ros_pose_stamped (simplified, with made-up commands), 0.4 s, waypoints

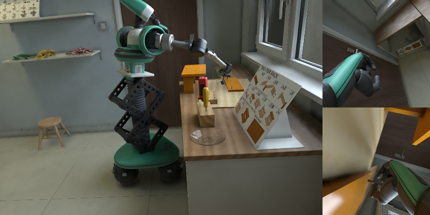R 662 -265 789, 86 18 -48, -21 98 0, 7, tips 17 31 106, 18 63 108, 7 43 73, -10 40 65, -22 39 57. L 467 342 1093, 3 18 -98, -97 25 2, 7, tips 17 -31 106, 18 -63 108, 7 -43 74, -10 -40 66, -21 -39 59. Base. Camera -723 -1641 1291, 45 82 -36, 86 -51 -9
right_pose: {position: {x: 0.6624, y: -0.2647, z: 0.7886}, orientation: {x: -0.090, y: 0.855, z: 0.054, w: 0.508}}
right_gripper: {position: 0.0073}
right_thumb: {thumb_x: 0.0173, thumb_y: 0.0310, thumb_z: 0.1064}
right_index: {index_x: 0.0177, index_y: 0.0633, index_z: 0.1078}
right_middle: {middle_x: 0.0065, middle_y: 0.0434, middle_z: 0.0732}
right_ring: {ring_x: -0.0099, ring_y: 0.0401, ring_z: 0.0648}
right_little: {little_x: -0.0216, little_y: 0.0394, little_z: 0.0571}
left_pose: {position: {x: 0.4671, y: 0.3420, z: 1.0930}, orientation: {x: -0.608, y: 0.789, z: 0.062, w: 0.066}}
left_gripper: {position: 0.0070}
left_thumb: {thumb_x: 0.0174, thumb_y: -0.0312, thumb_z: 0.1060}
left_index: {index_x: 0.0177, index_y: -0.0630, index_z: 0.1079}
left_middle: {middle_x: 0.0067, middle_y: -0.0433, middle_z: 0.0743}
left_ring: {ring_x: -0.0099, ring_y: -0.0404, ring_z: 0.0662}
left_little: {little_x: -0.0211, little_y: -0.0391, little_z: 0.0594}
base: {forward: 0.0000, left: 0.0000, turn_left: 0.000}

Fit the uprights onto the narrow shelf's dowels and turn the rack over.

right_pose: {position: {x: 0.6528, y: -0.2666, z: 0.8002}, orientation: {x: -0.090, y: 0.855, z: 0.055, w: 0.507}}
right_gripper: {position: 0.0078}
right_index: {index_x: 0.0182, index_y: 0.0633, index_z: 0.1077}
right_middle: {middle_x: 0.0065, middle_y: 0.0432, middle_z: 0.0741}
right_ring: {ring_x: -0.0098, ring_y: 0.0401, ring_z: 0.0652}
right_little: {little_x: -0.0216, little_y: 0.0394, little_z: 0.0596}
left_pose: {position: {x: 0.4672, y: 0.3422, z: 1.0928}, orientation: {x: -0.608, y: 0.789, z: 0.062, w: 0.066}}
left_index: {index_x: 0.0174, index_y: -0.0634, index_z: 0.1079}
left_middle: {middle_x: 0.0067, middle_y: -0.0434, middle_z: 0.0744}
left_ring: {ring_x: -0.0100, ring_y: -0.0405, ring_z: 0.0664}
left_little: {little_x: -0.0209, little_y: -0.0391, little_z: 0.0593}
base: {forward: 0.0001, left: 0.0001, turn_left: 0.000}
